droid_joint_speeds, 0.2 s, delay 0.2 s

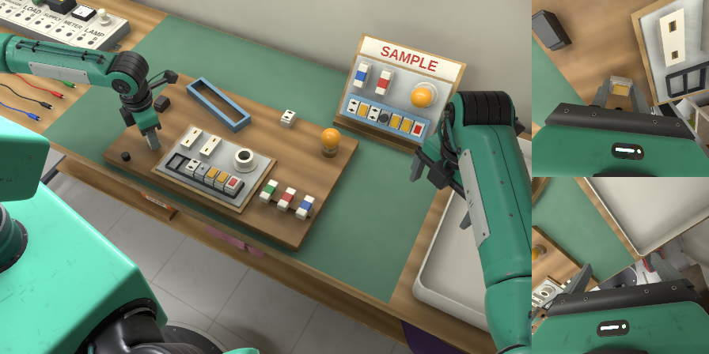R joints 111 56 -104 95 -78 92 -126, 604 -360 219, 0 0 -100, -28 -96 0, 110. L joints 79 64 -89 126 81 -85 40, 456 288 51, 0 0 -100, -37 -93 0, 39. Torso joints 568. Camera 68 -448 942, 43 40 -81, 64 -77 -4

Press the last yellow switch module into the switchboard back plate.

[0.00, 0.00, 0.00, 0.00, 0.00, 0.00, 0.00, 0.00, 0.15, -0.03, 0.11, 0.05, 0.20, -0.17, -0.38, 0.74, 0.000]
